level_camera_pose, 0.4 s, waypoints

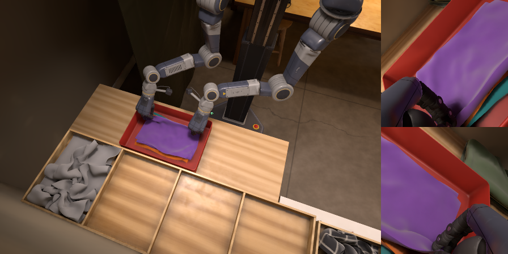R -215 1040 605, 3 100 7, -43 7 -90, 0, tips 16 38 124, 24 50 126, 6 47 124, -10 42 57, -22 42 52. L 17 1040 527, 4 100 6, 56 -7 83, 0, tips 15 -42 123, 23 -46 124, 6 -51 125, -10 -42 57, -22 -41 51. Base. Camera 1092, -1 89 46, 100 1 0
R446760401503600507457507410000t500500500i500500500m500500500r500500500l500500500 L504760382504600506556493583000t500500500i500500500m500500500r500500500l500500500 B500500500

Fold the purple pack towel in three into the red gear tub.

R446760401503600507456507410029t499487500i499519500m500522502r500498507l501498506 L504760382504600506556493583028t501516502i501478502m500482500r500502509l501502507
